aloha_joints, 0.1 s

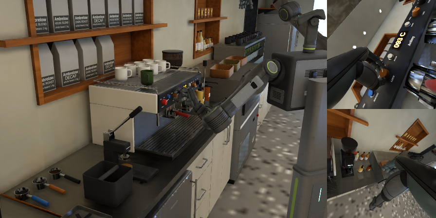R joints 130 11 21 15 -110 22, 698 8 883, 0 0 -100, 100 0 0, 114, tips 18 -13 147, 25 124 148, 5 125 149, -15 125 145, -33 123 122. L joints -36 60 128 -82 -61 85, 407 636 363, 68 73 -5, -44 36 -82, 20, tips 12 -36 147, 28 -76 150, 7 -72 149, -12 -52 66, -26 -50 60. Torso joints 935. Camera -1355 1319 892, 90 -31 -31, -32 -95 0
[-0.632, 1.044, 2.241, -1.439, -1.058, 1.487, 0.18, 0.012, -0.036, 0.147, 0.028, -0.076, 0.150, 0.007, -0.072, 0.149, -0.012, -0.052, 0.066, -0.026, -0.050, 0.060, 2.262, 0.193, 0.361, 0.256, -1.919, 0.382, 1.00, 0.018, -0.013, 0.147, 0.025, 0.124, 0.148, 0.005, 0.125, 0.149, -0.015, 0.125, 0.145, -0.033, 0.123, 0.122, 0.935]

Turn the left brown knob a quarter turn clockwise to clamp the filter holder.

[-0.635, 1.053, 2.242, -1.424, -1.051, 1.477, 0.10, 0.021, -0.037, 0.147, 0.027, -0.073, 0.149, 0.006, -0.071, 0.148, -0.012, -0.052, 0.066, -0.025, -0.049, 0.061, 2.270, 0.193, 0.338, 0.255, -1.905, 0.379, 1.00, 0.018, -0.013, 0.147, 0.025, 0.124, 0.148, 0.005, 0.125, 0.149, -0.015, 0.125, 0.145, -0.033, 0.123, 0.122, 0.935]
